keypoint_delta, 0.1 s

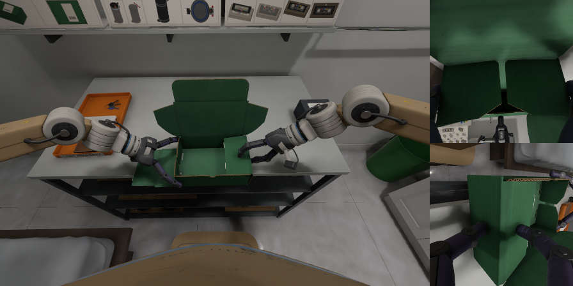R 102 463 275, -69 72 -1, -72 -69 -1, 37, tips 0 -27 146, 0 26 146. L -114 494 277, 74 67 5, -4 -3 100, 126, tips 0 86 138, 0 -80 142. Base. Head 0 54. Camera 1311, 0 81 58, 100 0 0

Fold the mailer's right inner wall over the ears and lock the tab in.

R498500500490489500511510500t500504499i500495500 L500500500t500501499i500499499 B500500500
